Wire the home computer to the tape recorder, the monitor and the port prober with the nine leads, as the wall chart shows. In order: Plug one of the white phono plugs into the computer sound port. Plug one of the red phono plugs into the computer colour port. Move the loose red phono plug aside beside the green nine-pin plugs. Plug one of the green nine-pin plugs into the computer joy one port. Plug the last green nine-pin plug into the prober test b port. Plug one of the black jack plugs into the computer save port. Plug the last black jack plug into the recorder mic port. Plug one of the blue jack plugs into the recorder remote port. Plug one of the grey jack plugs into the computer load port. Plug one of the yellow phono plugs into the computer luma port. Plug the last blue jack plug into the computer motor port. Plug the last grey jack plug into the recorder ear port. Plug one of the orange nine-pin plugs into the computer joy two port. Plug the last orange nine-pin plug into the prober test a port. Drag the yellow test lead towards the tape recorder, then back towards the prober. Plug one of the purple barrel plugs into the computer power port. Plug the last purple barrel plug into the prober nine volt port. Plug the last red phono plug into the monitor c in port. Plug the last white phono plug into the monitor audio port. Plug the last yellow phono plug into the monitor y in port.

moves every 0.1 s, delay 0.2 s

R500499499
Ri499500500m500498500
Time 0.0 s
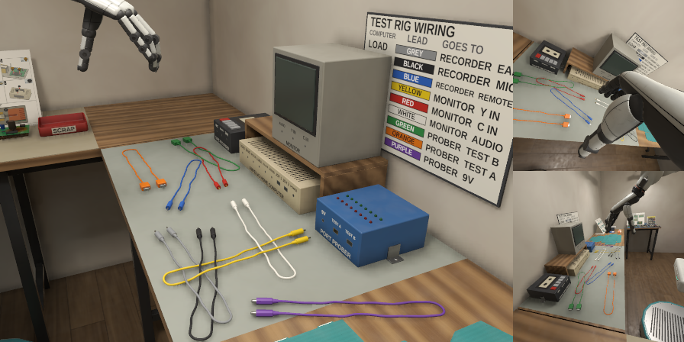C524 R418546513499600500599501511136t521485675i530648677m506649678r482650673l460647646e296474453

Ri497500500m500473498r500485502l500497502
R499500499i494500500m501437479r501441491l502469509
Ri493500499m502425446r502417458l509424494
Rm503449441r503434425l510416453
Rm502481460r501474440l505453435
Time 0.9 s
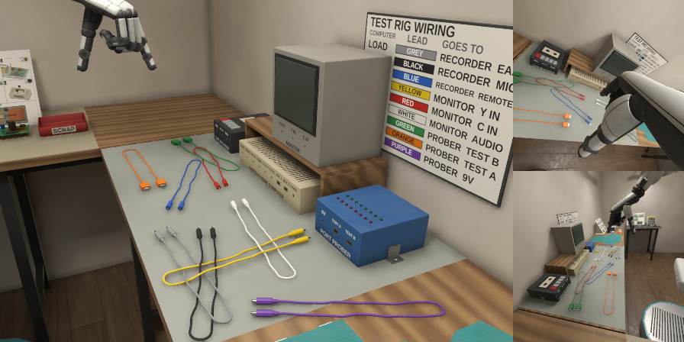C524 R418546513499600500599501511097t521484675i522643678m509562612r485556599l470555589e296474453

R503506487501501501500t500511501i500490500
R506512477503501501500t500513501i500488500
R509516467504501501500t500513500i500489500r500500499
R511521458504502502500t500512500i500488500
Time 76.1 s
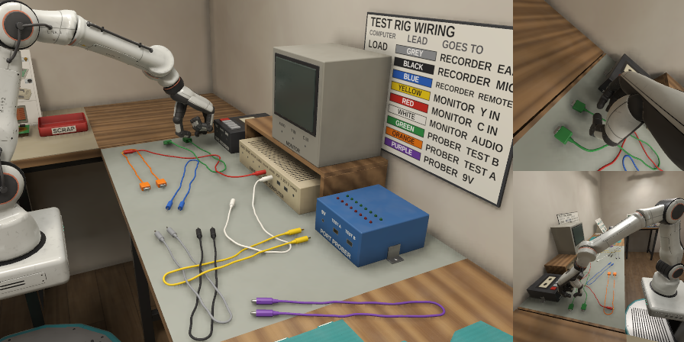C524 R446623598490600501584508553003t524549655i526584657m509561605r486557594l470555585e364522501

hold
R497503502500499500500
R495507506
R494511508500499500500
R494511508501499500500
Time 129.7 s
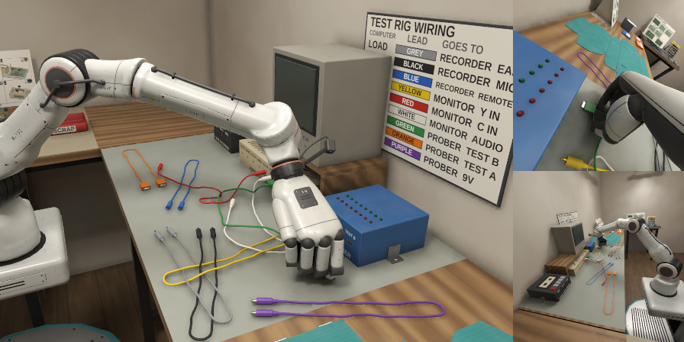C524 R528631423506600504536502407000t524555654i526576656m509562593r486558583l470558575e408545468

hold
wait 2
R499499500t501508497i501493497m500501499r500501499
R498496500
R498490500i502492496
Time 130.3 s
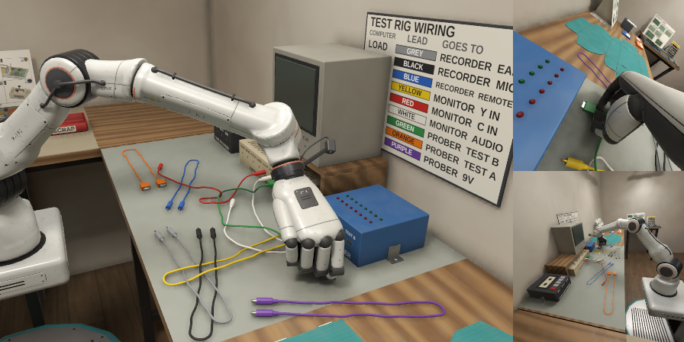C524 R529631423506600504536502407000t524555654i526576656m509564590r486560580l469559572e408545468

R497484500500500499500
R497482500500500494500
R498485502499500490500
R500490504500500488500
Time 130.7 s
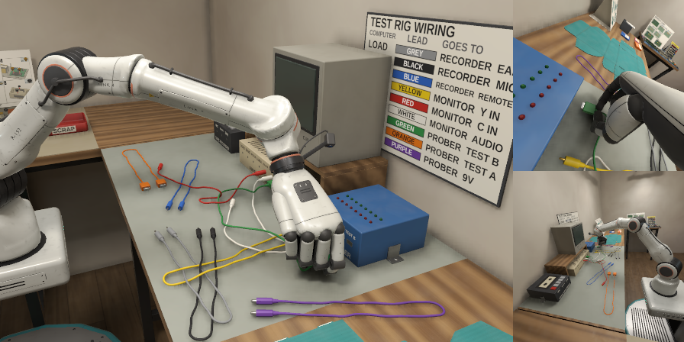C524 R528626423509599504536501407000t525555654i527576657m509564589r486561579l469559572e405542468

R503495506501500487500
R503499505501500489500
R503501505502500492500
R503502504502500494500
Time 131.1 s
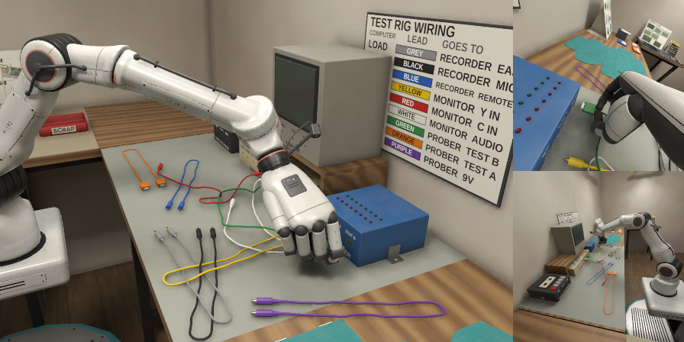C524 R530624425526596505535495407000t525555654i527576657m509564589r486561579l469559572e399537469

R503502503501500496500
hold
hold
hold
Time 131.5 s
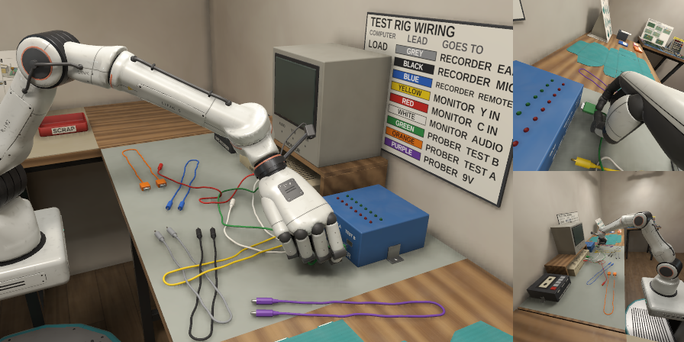C524 R532625427532595506535495406000t525555654i527576657m509564589r486561579l469559572e398536470

R501499500505500502500
R502499501509501504500
R502499502510501504500
R501498503509501504500
R500498501506501503500
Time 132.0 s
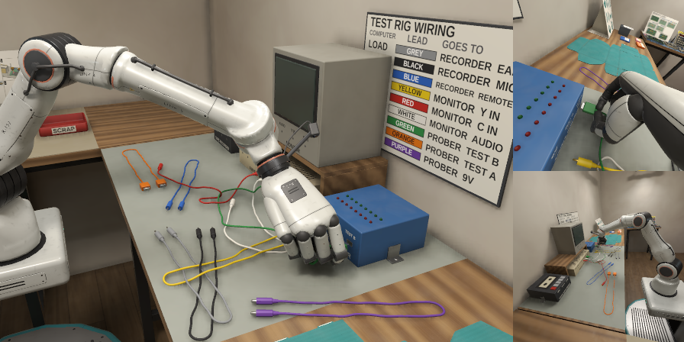C524 R533625427529595514534504406000t525555654i527576657m509564589r486561579l469559572e401538468

R500499500
hold
R499498501500499499500
hold
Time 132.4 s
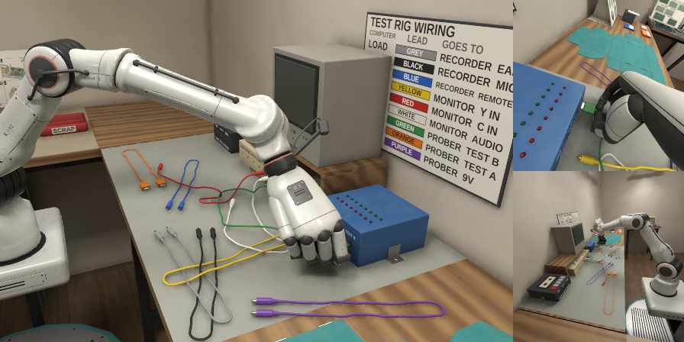C524 R534625428526595520533511406000t525555654i527576657m509564589r486561579l469559572e402540467

hold
hold
R499498499504500502500
R499498499507499503500
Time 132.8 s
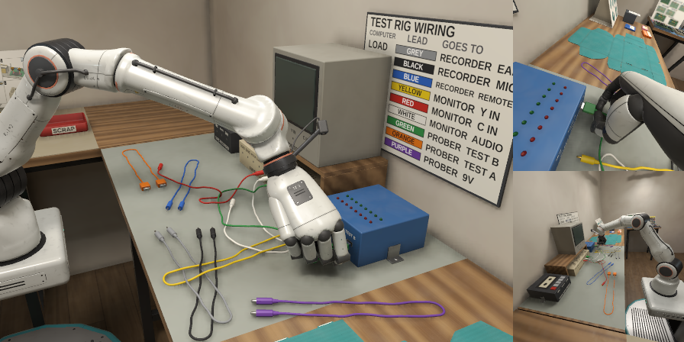C524 R534625428526594521534511407000t525555654i527576657m509564589r486561579l469559572e402539467

R499498499506499503500
R499499500
R500498501
R500499501
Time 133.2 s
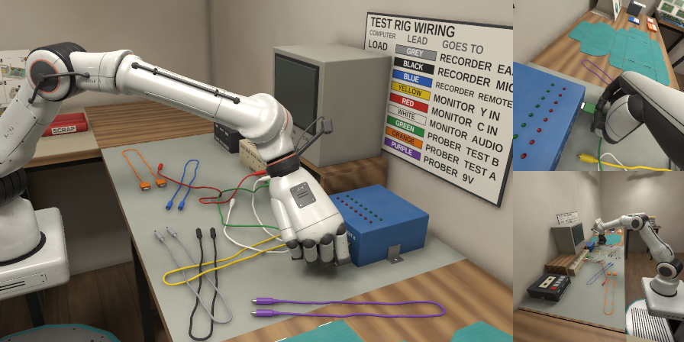C524 R533625428522593528534519408000t525555654i527576657m509564589r486561579l469559572e404542465

R501499501
R501498501
R501497502
R501496502
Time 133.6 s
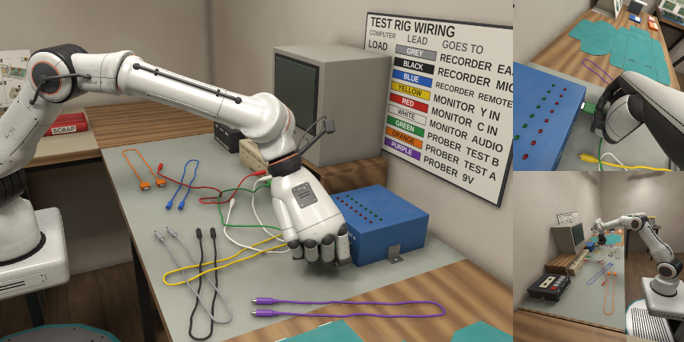C524 R534625428522593528534519408000t524555654i527576657m509564589r486561579l469559572e405542464

R501496503
R501496503
R501496503
R501497502
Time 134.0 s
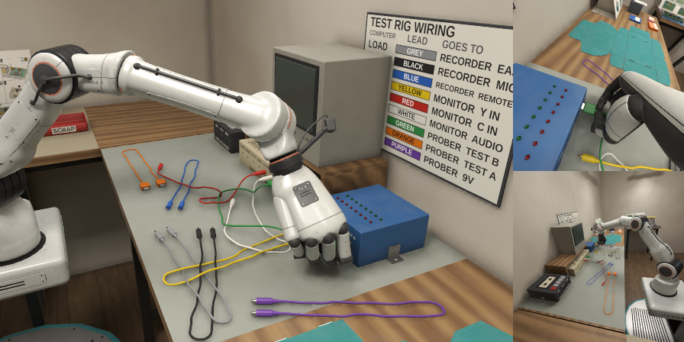C524 R534624429522593528534519408000t524555654i527576657m509564589r486561579l469559572e405542465

hold
hold
R502497504499500498500t502510495i501490494m500499501r500501500
R504496505499500496500t503516492i502484491r500500501l500500501
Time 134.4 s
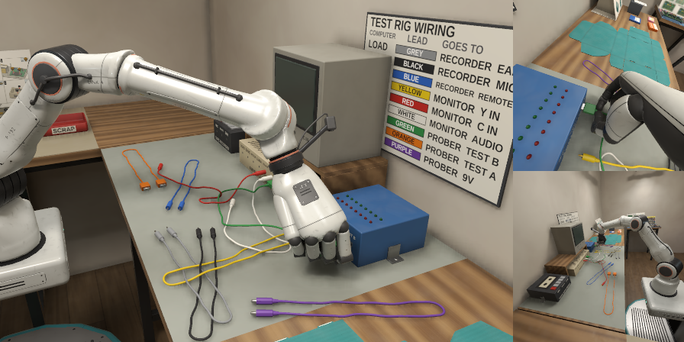C524 R534623429522593528534519408000t524555654i527576657m509564589r486561579l469559572e405542465

R505495506498500496500t504520489i504481488
R507495508498501496500r499500500
R508494509499501496500m500500499l501500499
R508495509499500496500
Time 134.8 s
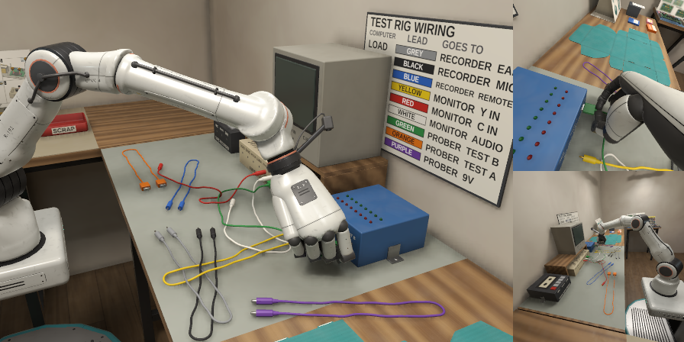C524 R535623429526593526534516407000t523557654i527576657m509564590r486560580l469559573e403541466

R509495508498500495500r500501499
R510494509498500495500i504480488
R511494509
hold
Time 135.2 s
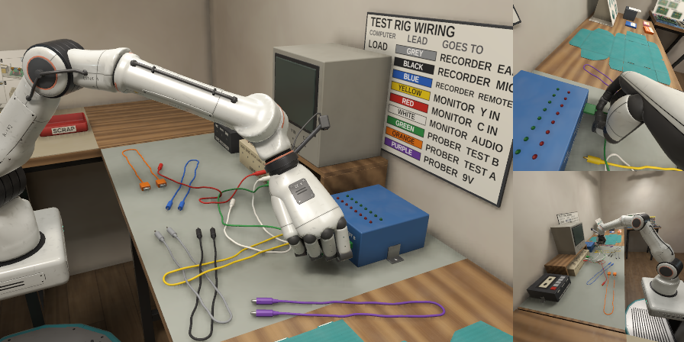C524 R536623430532592524532513406000t523557654i526576657m509564589r485561580l469559572e402539467

hold
R507496506
R504497505
R504498505
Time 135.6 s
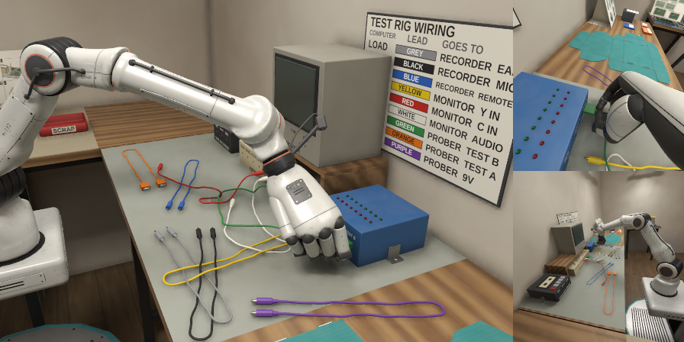C524 R536623430533591523532512406000t523557654i526576657m509563589r486561579l469559572e401539467

hold
R506498506
R507498507
R508498507
R509498507
R509498507
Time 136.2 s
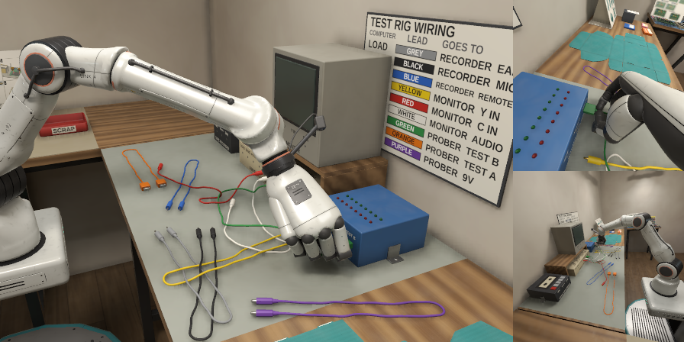C524 R536623430533591523532512406000t523557654i527576657m509563589r486561579l469559572e401539467

hold
hold
R506498505t504517491i503483489m500500501r500500501l500500501
R503498503t503507496i501492495m500499507r500497504l501498505
R500499501t502496500i499503499m500497511r500495508l502497510
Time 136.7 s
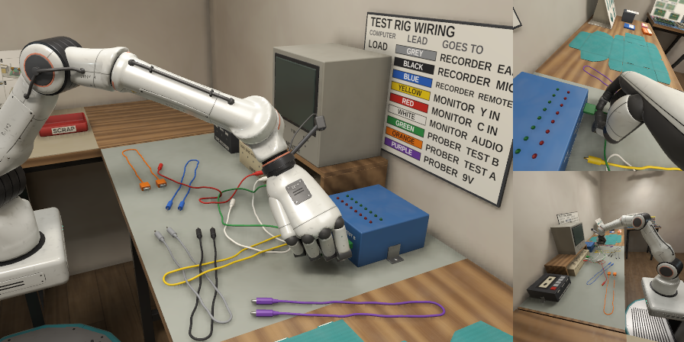C524 R536623430534591523532512406000t523557654i527576657m509563589r486561580l469559572e401539467

R498499500t501493501i498508500m500500509r500497512l501498506
R497499500t502492501i499508500m500500505l500499503
Rt501493502m499500503r500501505l500500502
Ri500501500m499500503
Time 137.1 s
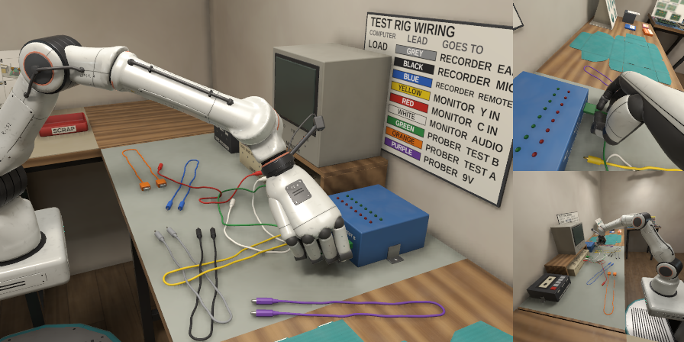C524 R536623430534591524533512406001t524551654i525584656m509562600r486557592l469556580e400538467

Rm500500503l501500503
Rt500501500m500500503
Rt500502499i500499500
R498497500t500500499i500501500
R495490498
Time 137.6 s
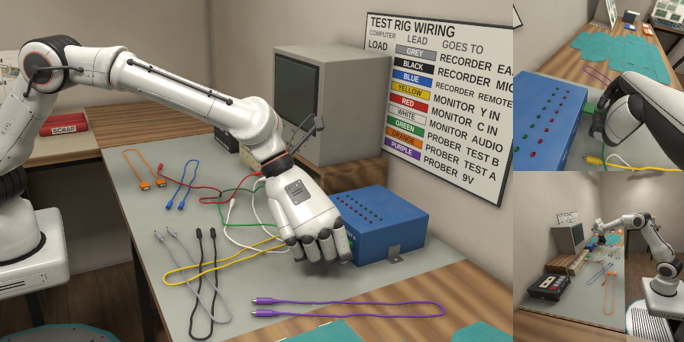C524 R535623429533591523533512406004t525548655i525585656m509561605r486557594l470556584e400538467

R491483496500499500500
R483479497499494500500
R477480500499488501500
R474484502499484501500
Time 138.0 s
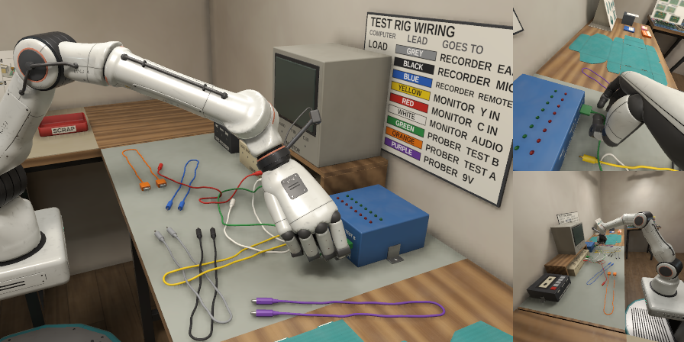C524 R532618428533591524537511408005t525547654i525586656m509561605r486557594l470556584e396535467

R473490504500482501500
R473494505500482502500
R474495506500482502500
R475497506500483501500
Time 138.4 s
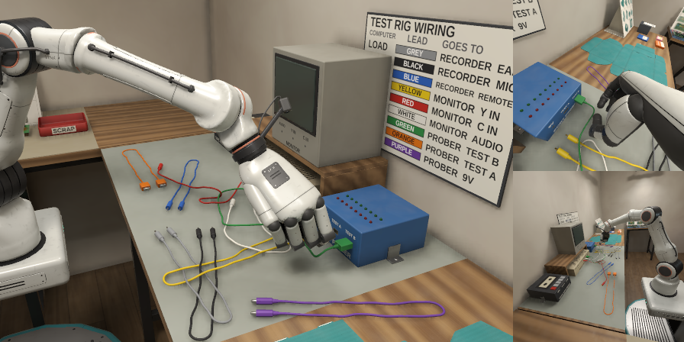C524 R520613430524592530558511420005t525547654i525586656m509561605r486557594l470556584e385528466

R476498507500483501500
R475498507500483502500
R475498507500482502500
R474499507500482501500
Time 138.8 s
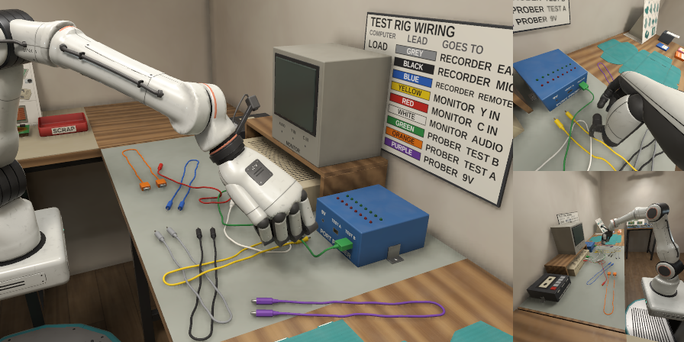C524 R510612433514593534577511437005t525547654i525586656m509561605r486557594l470556584e378525466

R474500507500482501500
R472501508500480502500
R470502509500479502500
R469503510500478502500
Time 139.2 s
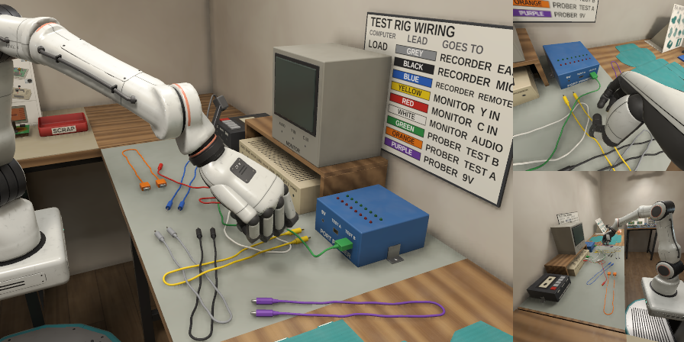C524 R498612437503594535591512461005t525547654i525586656m509561605r486557594l470556584e373523466

R467504511500476503500
R467506512500475503500
R469509512500477503500
R476513512500481503500
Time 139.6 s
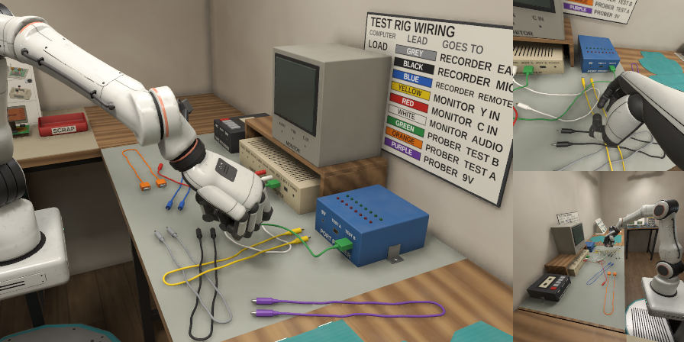C524 R483614441490594532599513494005t525547654i525586656m509561605r486557594l470556584e370522466

R484514510500486502500
R491515508501492502500
R496513506
R499508504
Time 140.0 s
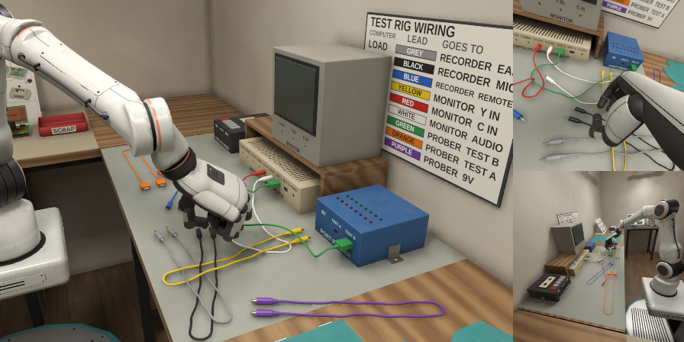C524 R476620445481594528598515515005t525547654i525586656m509561605r486557594l470556584e370523465

hold
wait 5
R500500500
hold
R500499501
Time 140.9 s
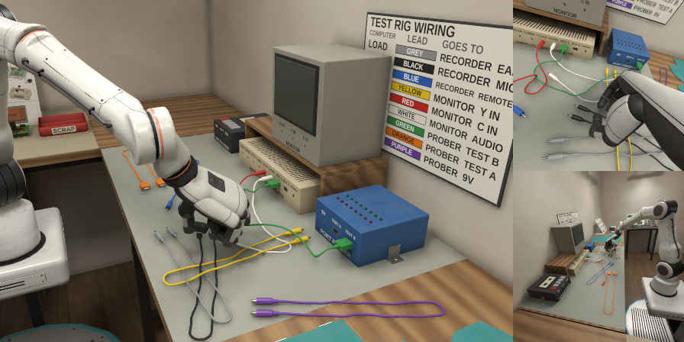C524 R475622446480594529598516515005t525547654i525586656m509561605r486557594l470556584e371523465

hold
R499499501
R498500506500499501500
R497501513499499503500
R497502517499499503500
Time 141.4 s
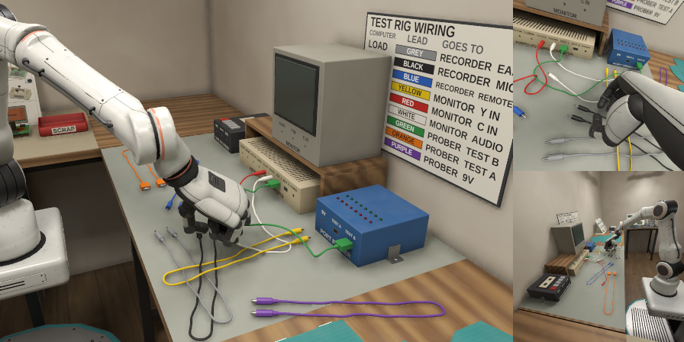C524 R475623447480594529597516516005t525547654i525586656m509561605r486557594l470556584e371523465

R497504517499499503500
R497506512
R498509507
R499508504
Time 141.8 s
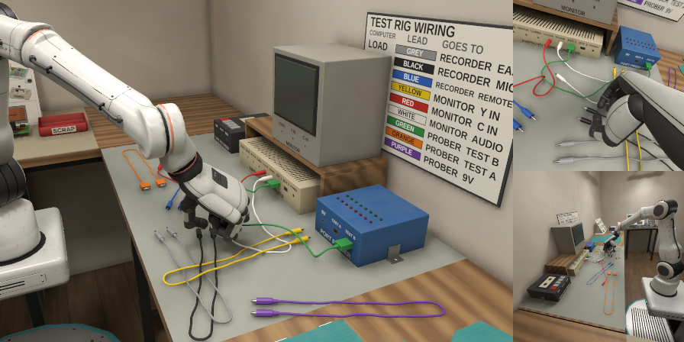C524 R474625453475593527596521517005t525547654i525586656m509561605r486557594l470556584e371523467

R499506503
R499503501
hold
hold
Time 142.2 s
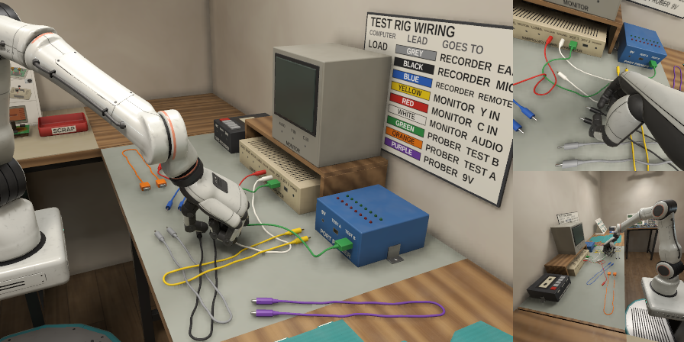C524 R474628455475593527596521517005t525547654i525586656m509561605r486557594l470556584e372523467

hold
Rt500505500i500495500
hold
Rt500504500i500495500
Rt500503500i501495500
Ri501495500
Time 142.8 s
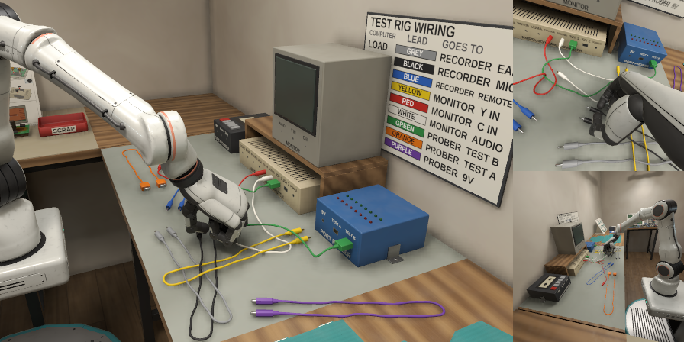C524 R474628454475593527596521517000t525551654i526582657m509561605r486557594l470556584e372523467

Rt500503500i501495500
Rt500504500i500495500
Rt500504500
R499497501t500504500
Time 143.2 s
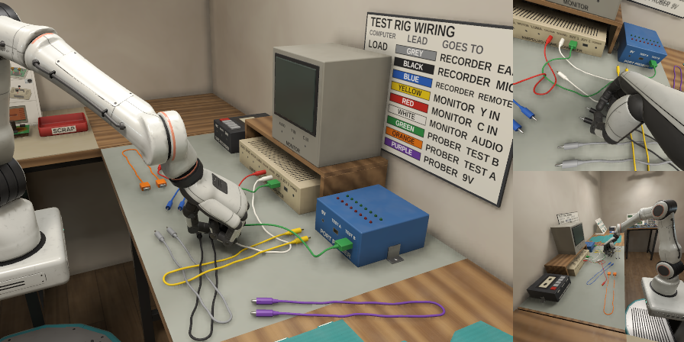C524 R474628454475593527596521517000t525555655i527577657m509561605r486557594l470556584e372523467

R499493500t500502498i500497498
R499488501t500502499i501496498m500501497r500500497l500500498
R499484502m500500496r500500496l500500496
R500483503m500500496r500500496
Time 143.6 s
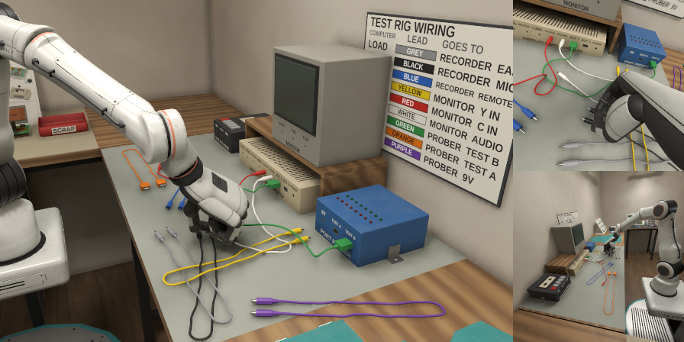C524 R474626454475593527596521517000t524557654i526575657m509561605r486557594l470556584e371522467

R500484504m500500496r500501496l501501497
R499486504r500501497
R499489503m500501498r500501497
R499494502t500501499i500498499l500500499
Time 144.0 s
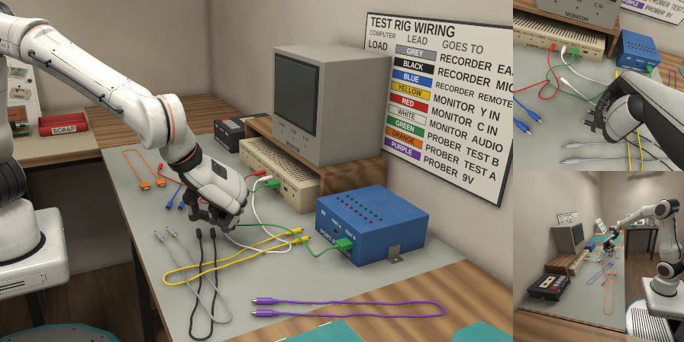C524 R474620456475593527596521516000t524557655i527574657m509562600r486557589l470556580e369522469

Rm500500499
hold
R500499500
hold
